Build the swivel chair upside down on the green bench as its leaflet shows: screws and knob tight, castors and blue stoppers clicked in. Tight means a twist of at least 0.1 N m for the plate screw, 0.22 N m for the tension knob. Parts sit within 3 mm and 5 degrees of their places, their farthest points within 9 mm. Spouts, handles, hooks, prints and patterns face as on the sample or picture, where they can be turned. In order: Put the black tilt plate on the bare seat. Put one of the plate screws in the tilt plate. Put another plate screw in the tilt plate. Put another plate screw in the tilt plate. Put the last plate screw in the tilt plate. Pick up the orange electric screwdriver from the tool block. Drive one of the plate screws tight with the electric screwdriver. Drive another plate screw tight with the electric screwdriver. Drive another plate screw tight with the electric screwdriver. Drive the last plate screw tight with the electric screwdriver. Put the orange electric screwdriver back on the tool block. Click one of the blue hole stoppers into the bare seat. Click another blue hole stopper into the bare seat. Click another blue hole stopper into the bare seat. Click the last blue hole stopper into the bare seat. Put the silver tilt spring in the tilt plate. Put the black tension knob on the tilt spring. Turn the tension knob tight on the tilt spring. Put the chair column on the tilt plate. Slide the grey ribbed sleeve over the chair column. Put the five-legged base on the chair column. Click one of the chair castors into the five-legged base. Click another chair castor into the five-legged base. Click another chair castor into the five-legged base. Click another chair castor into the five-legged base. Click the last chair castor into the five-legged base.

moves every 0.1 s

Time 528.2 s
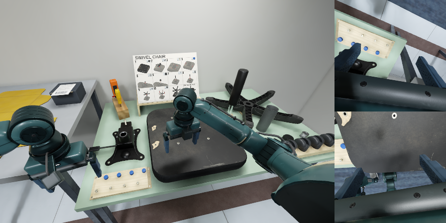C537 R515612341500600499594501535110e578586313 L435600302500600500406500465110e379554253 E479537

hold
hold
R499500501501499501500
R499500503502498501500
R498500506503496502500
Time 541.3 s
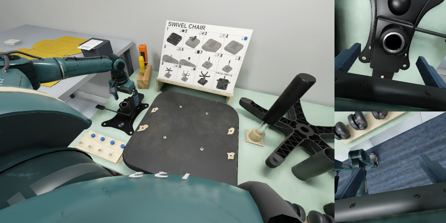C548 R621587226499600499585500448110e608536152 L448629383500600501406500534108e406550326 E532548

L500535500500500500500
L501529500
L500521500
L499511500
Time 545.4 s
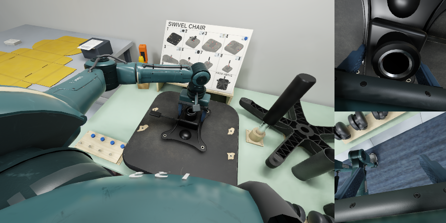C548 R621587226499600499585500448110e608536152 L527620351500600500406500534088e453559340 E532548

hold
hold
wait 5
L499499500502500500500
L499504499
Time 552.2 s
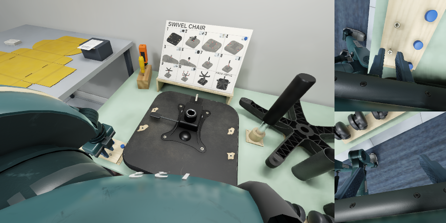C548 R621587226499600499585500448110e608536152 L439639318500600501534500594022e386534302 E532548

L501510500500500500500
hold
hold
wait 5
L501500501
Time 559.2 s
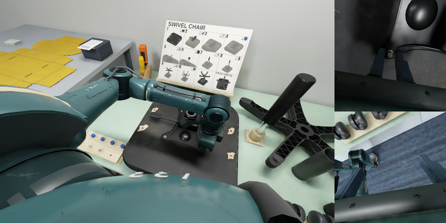C548 R621587226499600499585500448110e608536152 L535624316500600500534500594021e463565338 E532548

L499493500
L498480500
L486478501500499500500
L464488503500498500500
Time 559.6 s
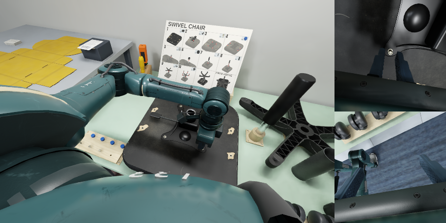C548 R621587226499600499585501448110e608536152 L530617316500600500533500594021e461563339 E532548

L448498505500497500500
L444502505500497500500
L444503505500498501500
L445503504500498501500
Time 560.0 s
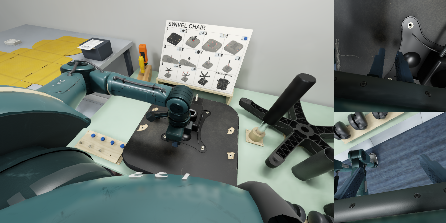C548 R621587226499600499585501448110e608536152 L506618319500600501530499595021e437560338 E532548

L444503505500497500500e441483483
L444503505500497500500
L444503505500497501500
L444503504499497501500
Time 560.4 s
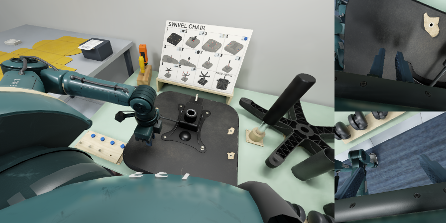C548 R621587226499600499585501447110e608536152 L482619321500600501526499597021e411553329 E532548

L444503505499497500500
L444503505500497500500
L444503505
L444503505500498501500
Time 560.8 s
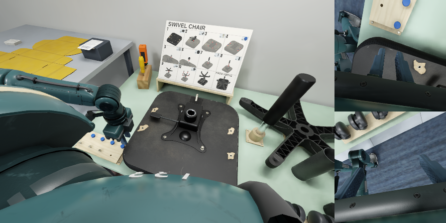C548 R621587226499600499585501447110e608536152 L457620323500600500522500597021e391540310 E532548

L445508503500499501500
L446516501500502500500
L450524499500506500500e490482473
L456529497500509500500
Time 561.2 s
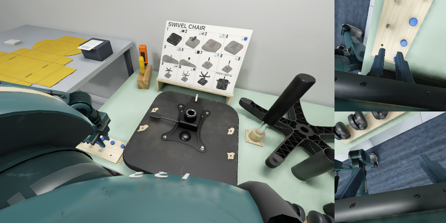C548 R621587226499600499585501447110e608536152 L435628323500600500527500596021e383529295 E532548

L467530497500508500500
L479527497500506501500
L490522499
L497519500
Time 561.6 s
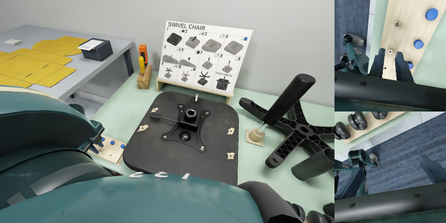C548 R621587226499600499585500448110e608536152 L427640322499600500534500594021e383529296 E532548

L499513500
L500506500500500500500
hold
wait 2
L501499500500500500478
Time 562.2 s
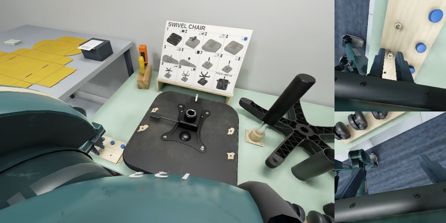C548 R621587226499600499585500447110e608536152 L427642322499600500535500594021e384531298 E532548

hold
hold
hold
hold
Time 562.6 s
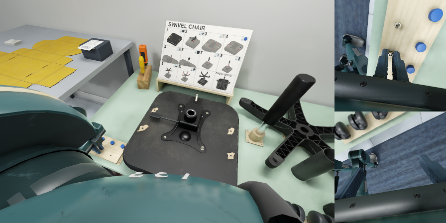C548 R621587226499600499585500448110e608536152 L427642322499600500535500594009e384531298 E532548

hold
L500494500
L500482500
L507471501
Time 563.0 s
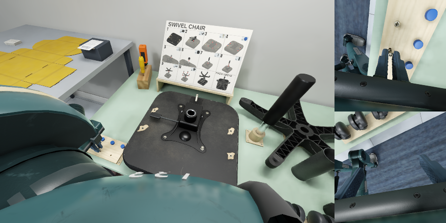C548 R621587226499600499585500448110e608536152 L427637322499600500535500594009e383529296 E532548

L521464501
L532462502e498502495
L536461504
L539464507
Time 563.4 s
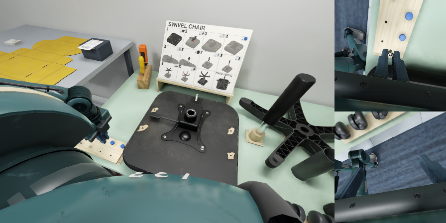C548 R621587226499600499585500448110e608536152 L441620324499600501535500594009e382528293 E532548

L541469511
L544474517
L545480522
L546485524
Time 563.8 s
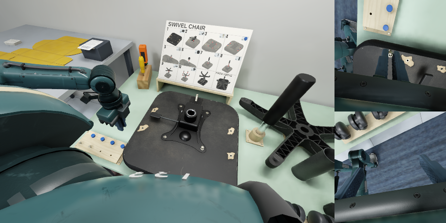C548 R621587226499600499585500448110e608536152 L460609331499600500534500594009e389537307 E532548

L546487525
L546487526
L545488527
L545488527e543511534
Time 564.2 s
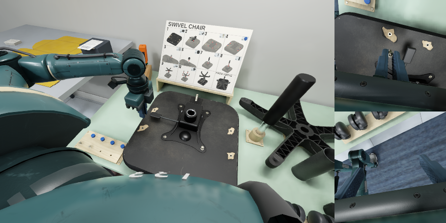C548 R621587226499600499585500448110e609536152 L480604343500600500534500594009e405547325 E532548

L546488526
L546488525
L546489524
L547491523
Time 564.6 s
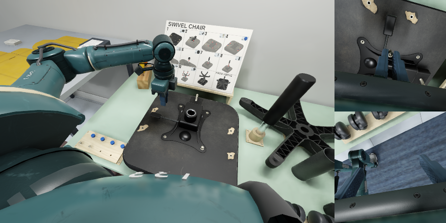C548 R621587226499600499585500448110e609536152 L500599353500600500534501594009e425550337 E532548

L549494521
L550497518
L551499516
L552501514e552497505
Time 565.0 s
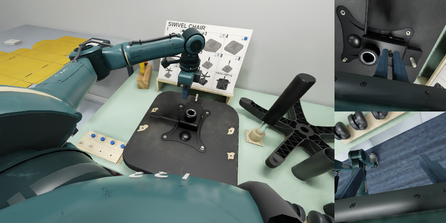C548 R621587226499600499585500448110e609536152 L522597361499600499534501594009e447551342 E532548

L552502513e552496501
L549509510e550498497
L546521505e548504493
L537532501e537513490
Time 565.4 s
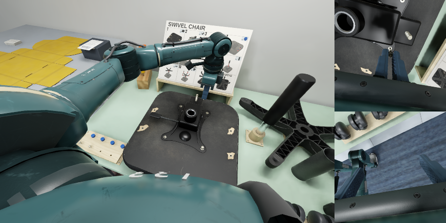C548 R621587226499600499585500448110e608536152 L543603364499600499534501594009e470550341 E532548

L525539497e525518490
L514537496e513517492
L506529498e506512495
L502518499
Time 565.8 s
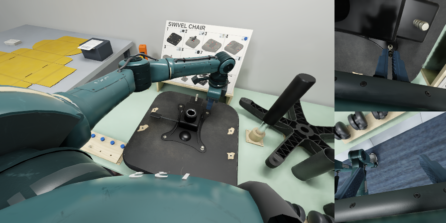C548 R621587226499600499585500448110e608536152 L548617363500600500534500594009e478557337 E532548

hold
hold
hold
L501507501
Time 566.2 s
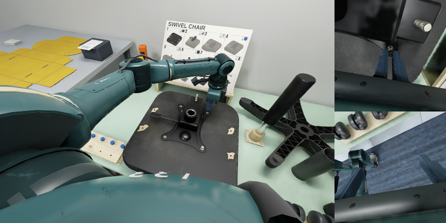C548 R621587226499600499585500447110e608536152 L549618363500600500534500594009e478557337 E532548

L501513501
L501513500
L500509500
L500507500
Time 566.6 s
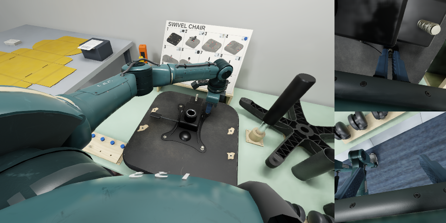C548 R621587226499600499585500447110e608536152 L549623363500600500534500594009e480560336 E532548

L500506500
L500504500
hold
hold
L500501500500500500512
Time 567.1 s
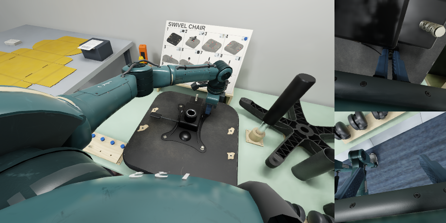C548 R621587226499600499585500448110e609536152 L549624363500600500534500594009e480560336 E532548

hold
hold
hold
L500493500
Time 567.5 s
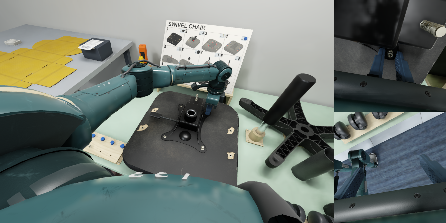C548 R621587226499600499585500448110e608536152 L549624363500600500534500594021e480560336 E532548

L500480500
L500464500
L499452500
L487456499
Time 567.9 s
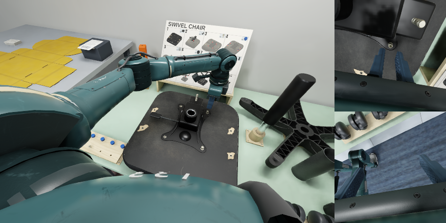C548 R621587226499600499585500448110e608536152 L549610363500600500534500594021e478555338 E532548

L466473496500499500500
L450488494500498500500e446496511
L445496493500498500500
L444499492499498500500
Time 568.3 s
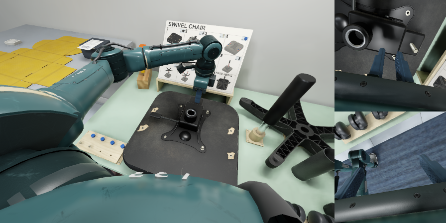C548 R621587226499600499585501448110e608536152 L530602361500600501532499595021e458552342 E532548

L443501492499498500500
L444500493499498500500
L444500493499498501500
L444501492499498501500
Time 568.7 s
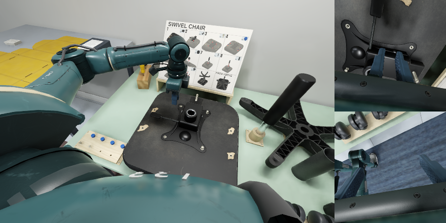C548 R621587226499600499585501448110e608536152 L506602357500600500530500596021e433552339 E532548

L445502490500498500500
L445505488500498500500
L446507486499498501500
L448510483499498501500
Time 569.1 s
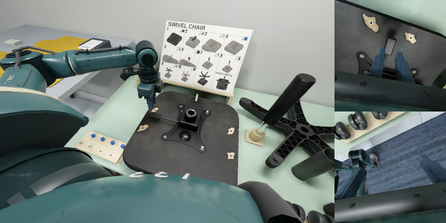C548 R621587226499600499585501447110e608536152 L482604352500600500527500596021e411549329 E532548

L449512480500498500500
L450514479500498500500
L452516477500498500500
L452518476499498500500
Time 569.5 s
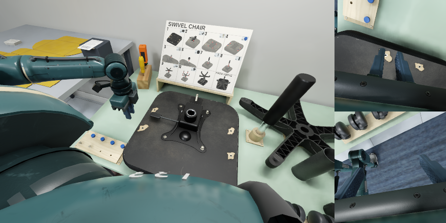C548 R621587226499600499585501447110e608536152 L460610343500600501524499597021e393541313 E532548

L453517476499498500500
L452517477500498501500e478475460
L452518477e483477461
L453521480500500500500
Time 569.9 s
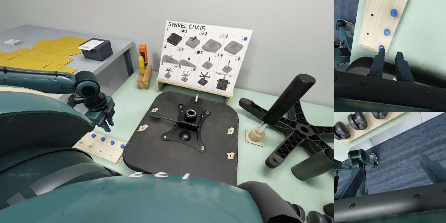C548 R621587226499600499585500448110e608536152 L439618333500600501521499598021e383530296 E532548

L454525483500503500500
L455529488500506500500
L458532492500509500500
L466531495500508500500
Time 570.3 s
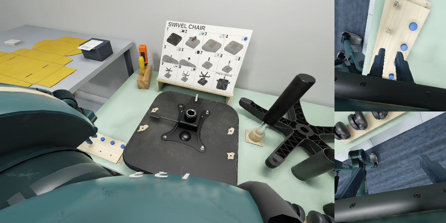C548 R621587226499600499585501448110e608536152 L420630328500600501529499596021e382524289 E532548

L480526498500505501500
L491522499500503501500
L497519500
L499513500
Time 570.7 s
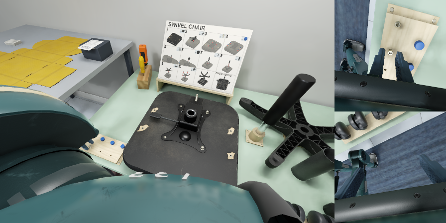C548 R621587226499600499585500448110e608536152 L414641327500600501535499594021e383526293 E532548

L500506500
hold
hold
L501499500500500500478
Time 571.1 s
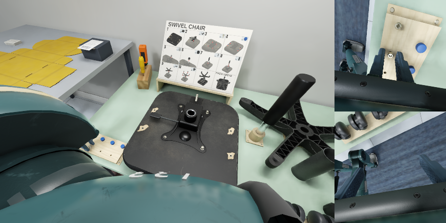C548 R621587226499600499585500447110e608536152 L414642327499600501535500594021e383527294 E532548

hold
hold
hold
L500498500
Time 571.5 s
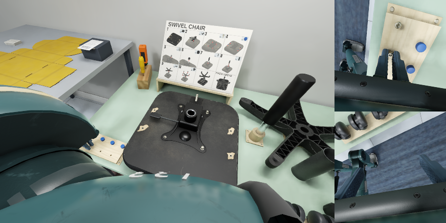C548 R621587226499600499585500448110e608536152 L414642327499600501535500594009e383527294 E532548

L500488500e497495490
L502476500e496490483
L513467501e497489484
L527463502e498493489
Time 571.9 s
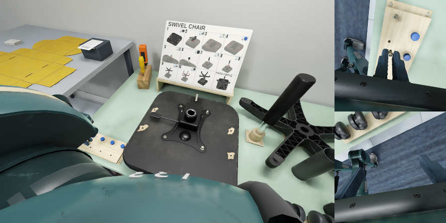C548 R621587226499600499585500447110e608536152 L418630327499600501535499594009e382524289 E532548

L534462503e498498493
L536463504
L540467508
L543473513
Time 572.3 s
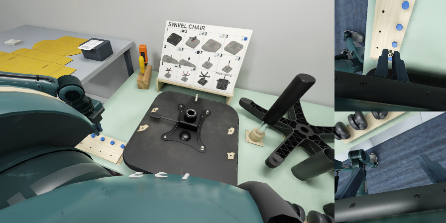C548 R621587226499600499585500448110e608536153 L435615330499600501535500594009e381524289 E532548

L545481519
L546487522
L546490524
L546491524
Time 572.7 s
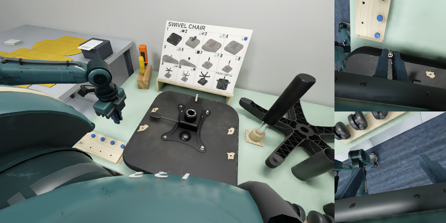C548 R621587226499600499585500448110e608536152 L455609339499600500534500594009e388535305 E532548

L546492525
L546493525
L546495525
L546496526e540517534
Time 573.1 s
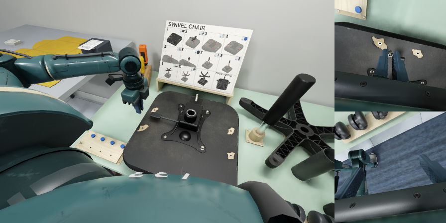C548 R621587226499600499585500448110e608536152 L475606350499600500534500594009e402547323 E532548

L546499526
L547501526
L546505525
L545508525
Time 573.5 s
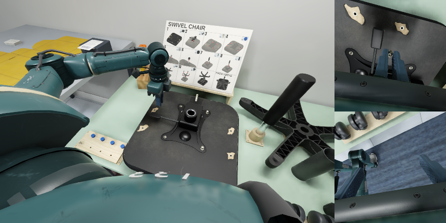C548 R621587226499600499585500448110e608536152 L495607361499600500534500594009e422553335 E532548

L545510526
L544511526
L541513524
L535515521e539503505
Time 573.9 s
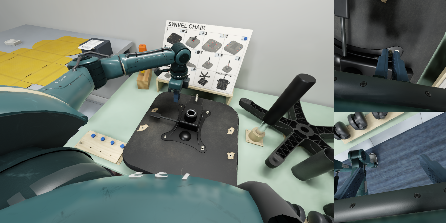C548 R621587226499600499585500448110e608536152 L514613371499600499534501594009e443557340 E532548

L523517513
L509516506
L501511502
hold
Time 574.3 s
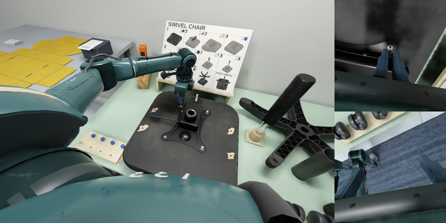C548 R621587226499600499585500448110e609536152 L518618374500600500534500594009e451559341 E532548

hold
hold
L500506500
L501512500
L501512499
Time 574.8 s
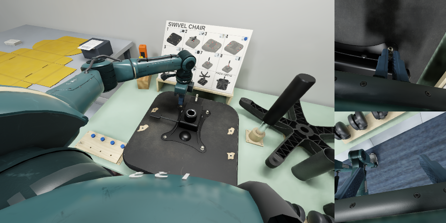C548 R621587226499600499585500448110e608536152 L518620374500600500534500594009e451560340 E532548

L500509500
L500507500
L500507500
hold
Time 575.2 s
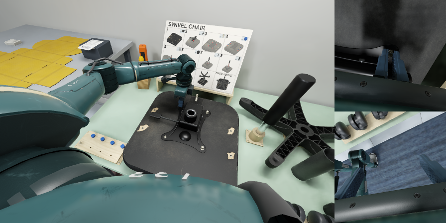C548 R621587226499600499585500448110e608536152 L518624374500600500534500594009e452561340 E532548

hold
L500501500500500500512
hold
hold
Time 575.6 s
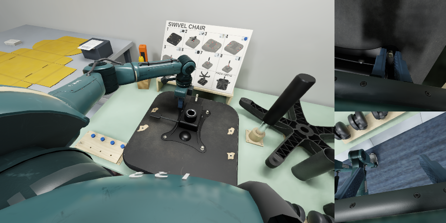C548 R621587226499600499585500448110e608536152 L518624374500600500534500594021e452562340 E532548

hold
L500497500
L500486500
L498474499
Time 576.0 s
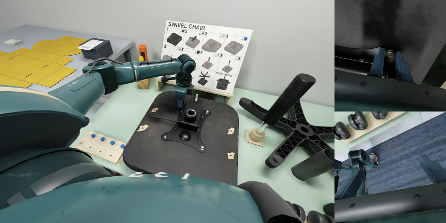C548 R621587226499600499585500448110e608536152 L518622374500600500534500594021e451561340 E532548

L487470493500497500500
L473472485499493500500
L462481479499490500500
L455491475500488500500
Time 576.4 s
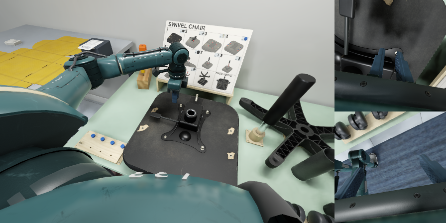C548 R621587226499600499585501448110e608536152 L508611368500600500526500597021e439557340 E532548

L452496473500487500500e446491485
L450498473499487500500
L450500475499488500500
L450502477499488500500
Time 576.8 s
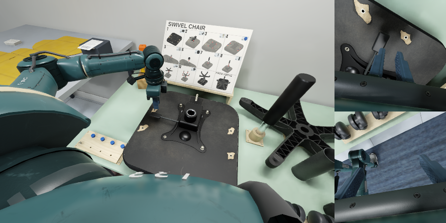C548 R621587226499600499585501448110e608536152 L486609357500600501507499600021e416553332 E532548

L449504478499487500500
L448506479499487500500
L448508481500488500500
L448509483500488501500
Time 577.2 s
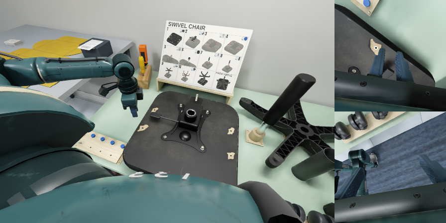C548 R621587226499600499585501447110e608536152 L464612348500600501488499599021e397544317 E532548

L449510483499487501500
L449510483499487500500
L448510483500488500500
L448510483500488500500e484472462
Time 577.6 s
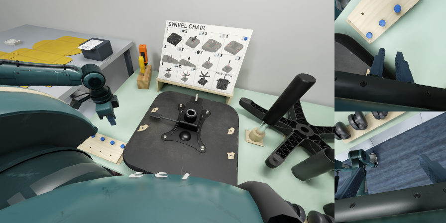C548 R621587226499600499585500447110e608536152 L441616341500600501470499595021e386531301 E532548

L449511483500489500500e488476464
L449513484500490500500
L450518486500493500500
L452523489
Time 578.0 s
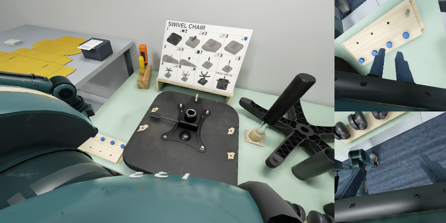C548 R621587226499600499585501447110e608536152 L419622334500600501456499590021e382521288 E532548

L456529492500501501500
L461531495500503501500
L474528497500503500500
L486524499500502500500
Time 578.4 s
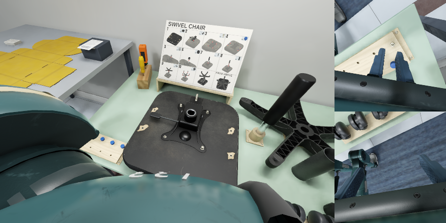C548 R621587226499600499585500448110e609536152 L403635332500600501459499591021e382522289 E532548

L494520500
L498516500
L500509500
L501503500
